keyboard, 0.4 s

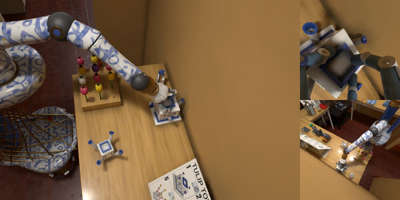R 175 909 548, 61 78 17, 60 -31 -74, 42, tips 0 -36 146, 8 5 139, -32 25 146. Base. Camera 1794, 8 86 51, 100 -9 0

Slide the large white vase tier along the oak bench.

> a38 s20 x9 thumb 0 -5 2 index 5 2 1 middle -8 2 3
